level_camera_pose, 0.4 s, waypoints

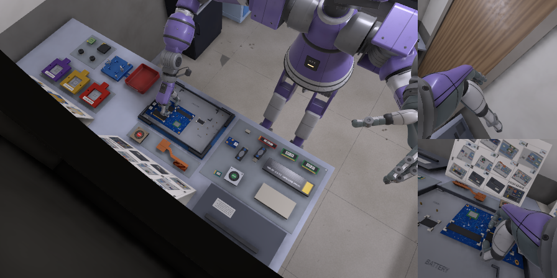R -189 1073 674, 20 97 -15, -59 -1 -81, 21, tips 16 22 107, 18 71 108, 6 45 62, -10 43 56. L 303 513 228, -91 24 -32, -34 -5 94, 96, tips 15 12 123, 21 -106 124, 4 -106 125, -13 -107 122. Base. Camera 1089, -3 90 44, 100 3 0
R453768418520597485441499419021t500500500i500500500m500500500r500500500 L576628307409524468466495594096t500500500i500500500m500500500r500500500 B500500500

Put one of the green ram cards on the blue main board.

R461760415524595482441500419026t500496500i499505500m500498509r500498508
